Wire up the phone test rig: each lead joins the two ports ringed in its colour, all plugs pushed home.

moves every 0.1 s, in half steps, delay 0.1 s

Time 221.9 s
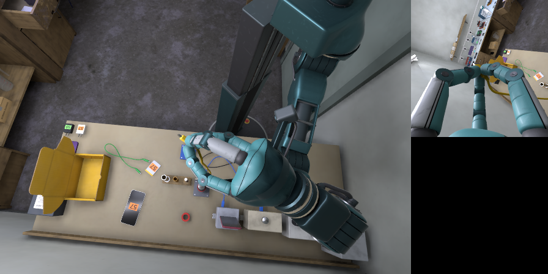C572 R493581277418530549526595484003t500493649i509505651m490506651e556639276

Ri486498493m514498494
Ri486498493m514498494
Ri486498493m513498493
Ri487498493m513498493
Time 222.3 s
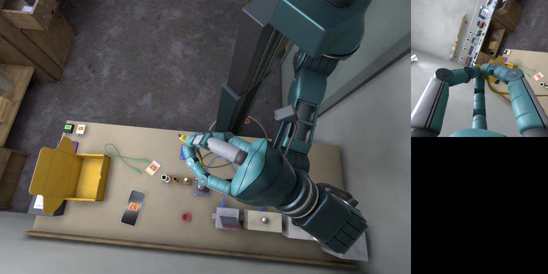C572 R493581277418530549526595484003t500493649i509505652m490506651e556639276

Ri487498493m513498494
Ri487498493m513498494
Ri486498493m513498494
Ri486498493m513498494
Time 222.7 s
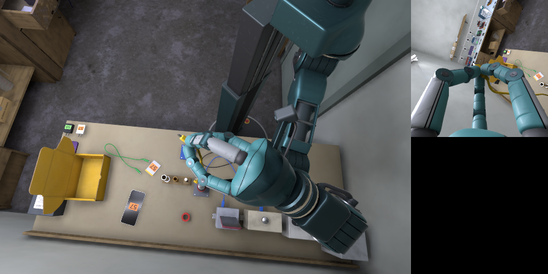C572 R493581277418530549526595484003t500493649i509505651m490506651e556639276

Ri486498493m513498494
Ri486498494m513498494
Ri486498494m513498494
Ri486498493m514498494
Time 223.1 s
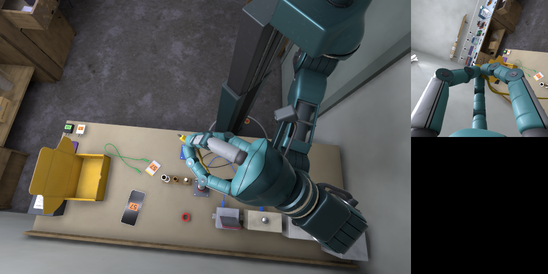C572 R493581277418530549526595484003t500493649i509505651m490506651e556639276

Ri486498493m514498494
Ri486498493m514498493
Ri486498493m513498493
R502500500i487499494m512499495
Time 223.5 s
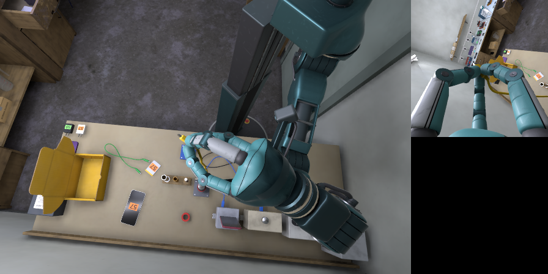C572 R493581277418530549526595484003t500493649i509505652m490506651e556639276

R508500498t500501499i488499494m511499495
R516502493500498500500i488499494m511499495
R526504491500496500500i488499494m512498494
R536504489500496500500t500501500i488498494m512498494
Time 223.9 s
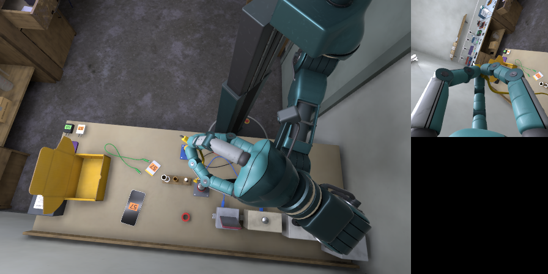C572 R494582277418530548526595484003t500493649i509505652m490506651e557639275

R543506485500494500500i488498494m512499495
R549508482500494500500i488499495m511499495
R557512480500492500500i488499495m511499495
R567514478500488500500i488498494m512498494
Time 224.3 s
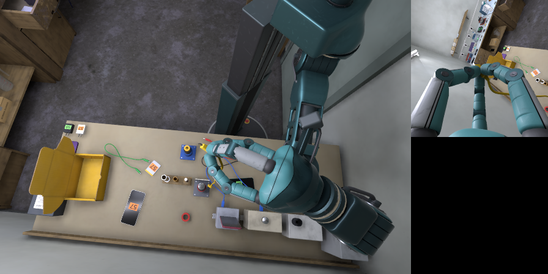C572 R503583273416530545526595485003t500493649i509505652m490506651e564641274

R575518475498484500500i487498493m512498494
R583520475498482500500i487498493m512498494
R593524475500480500500i488499494m511499495
R599528473500478500500i489499495m511499495
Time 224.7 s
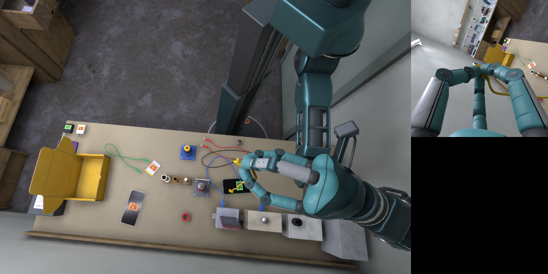C572 R519587268411530535528595488003t500493649i509505651m490506651e577646272

R601532473500476500500i488499495m511499495
R599534477500472500500i488498494m512498494
R597536481500470500500i487498494m512498494
R597536483500470500500i487498494m512498495
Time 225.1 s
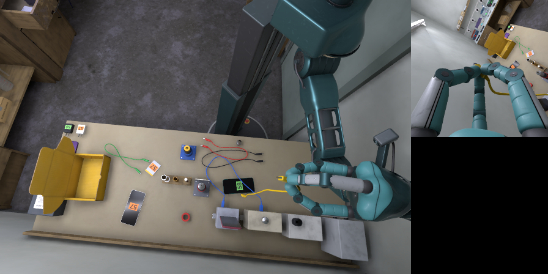C572 R540593262406530518529595493003t500493649i510506652m490506651e596654275

R599536483500468500500i488498494m512499495
R600536485500464500500i488498494m512499495
R600536487500464498500i487498494m512498494
R600534489500464498500i487498494m512498494
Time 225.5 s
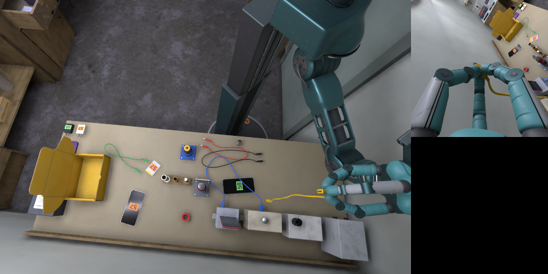C572 R562601257405530494530596501003t500493649i510506652m490506651e614663282

R600532491500464500500i488498494m512498494
R600532493500462500500i488498494m512499495
R600530495500462500500i488498494m511499495
R600530497500464498500i488498494m512499495
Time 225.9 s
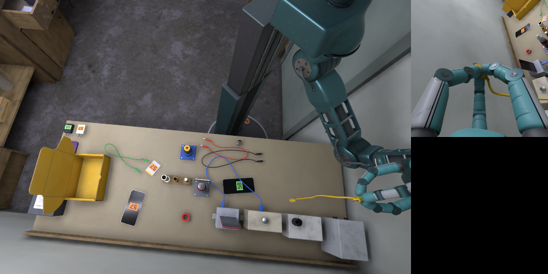C572 R584609255410530468528595509003t500493649i510506652m490506651e628670294

R598534497500464498500i488498494m512498494
R594536497502464500500i488498494m512498494
R588542499502466500500i488498494m512498494
R580548501502468498500i488498494m511499495
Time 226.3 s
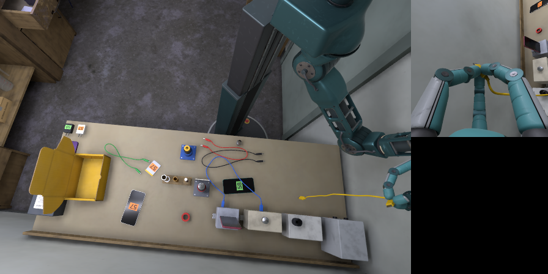C572 R606616253422530445525595517003t500493649i510506652m490506651e637676306

R572554504502468496500i488498494m511499495
R566560506502470496500i488498494m512499495
R558566512502474498500i488498494m512498494
R549564514504478498500i488498494m512498494
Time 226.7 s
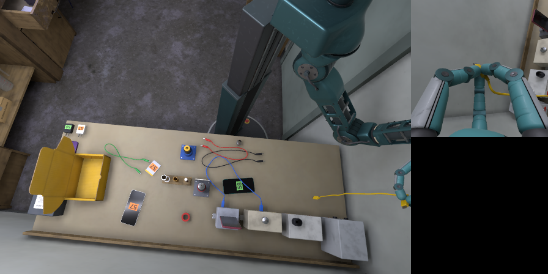C572 R622627254438532428522595523003t500493649i510506652m490506651e638685317

R526538509502486498500i488498494m512498494
R508512502i488498494m511499495
Ri488498494m511499495
Ri488498494m512499495
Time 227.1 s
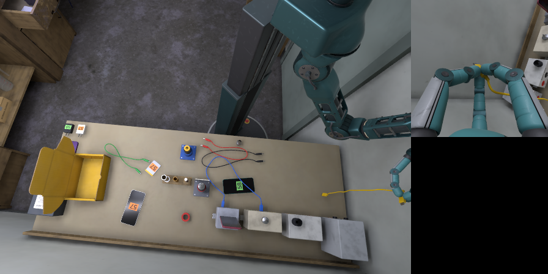C572 R629636256446533422520594526003t500493649i510506652m490506651e636691323

Rt500501499i488498494m512498494
Ri488498494m512498494
Ri488498494m512498494
R508522508502496500500i488499495m511499495
